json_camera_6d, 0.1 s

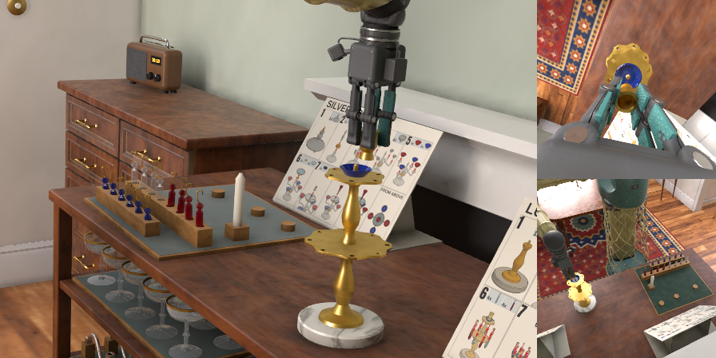R 163 -74 1460, -7 96 26, 71 -13 69, 26. Base. Camera 657, 7 -96 -26
{"arm": {"position": [0.163, -0.074, 1.460], "rotation": [-0.702, -0.236, 0.672, 0.709, -0.132, 0.693], "gripper": 0.026}, "base": [0.000, 0.000, 0.000]}

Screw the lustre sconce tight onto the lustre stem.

{"arm": {"position": [0.162, -0.074, 1.461], "rotation": [-0.702, -0.236, 0.672, 0.709, -0.132, 0.693], "gripper": 0.000}, "base": [0.000, 0.000, 0.000]}
